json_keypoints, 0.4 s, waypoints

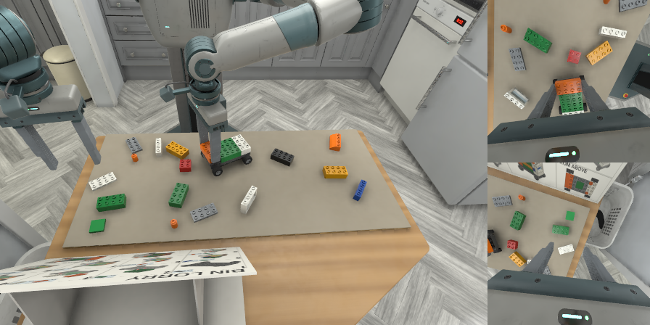R 650 -221 158, 1 0 -100, 15 -99 0, 76. L 547 66 77, -1 1 -100, -91 -42 0, 62. Base. Camera 1064 92 594, -67 9 -74, 8 100 5
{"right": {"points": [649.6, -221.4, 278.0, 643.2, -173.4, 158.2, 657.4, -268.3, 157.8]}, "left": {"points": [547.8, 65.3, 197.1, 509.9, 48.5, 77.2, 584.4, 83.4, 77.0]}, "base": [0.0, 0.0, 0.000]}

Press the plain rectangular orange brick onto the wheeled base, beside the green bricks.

{"right": {"points": [649.4, -221.3, 278.2, 643.0, -173.4, 158.3, 657.2, -268.3, 158.1]}, "left": {"points": [547.0, 66.0, 189.7, 514.3, 51.0, 69.6, 580.0, 81.2, 69.7]}, "base": [0.1, 0.0, -0.001]}
